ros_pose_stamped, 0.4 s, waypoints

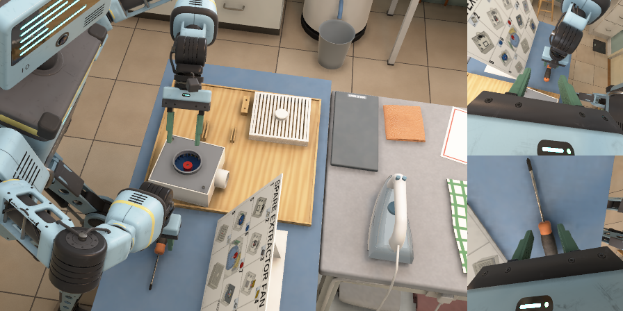R 393 -172 41, 0 -1 -100, -100 -5 0, 48. L 425 -21 299, 8 -70 -71, -99 -11 0, 56. Base. Camera 686 -894 1434, -9 60 -80, 98 21 4
right_pose: {position: {x: 0.3927, y: -0.1723, z: 0.0414}, orientation: {x: 0.726, y: -0.687, z: 0.002, w: 0.004}}
right_gripper: {position: 0.0483}
left_pose: {position: {x: 0.4246, y: -0.0205, z: 0.2985}, orientation: {x: 0.690, y: -0.614, z: 0.284, w: 0.256}}
left_gripper: {position: 0.0555}
base: {forward: 0.0000, left: 0.0000, turn_left: 0.000}

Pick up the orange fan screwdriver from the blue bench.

right_pose: {position: {x: 0.3926, y: -0.1708, z: 0.0212}, orientation: {x: 0.726, y: -0.687, z: 0.003, w: 0.003}}
left_pose: {position: {x: 0.4248, y: -0.0205, z: 0.2986}, orientation: {x: 0.690, y: -0.615, z: 0.284, w: 0.256}}
base: {forward: 0.0002, left: -0.0001, turn_left: 0.000}
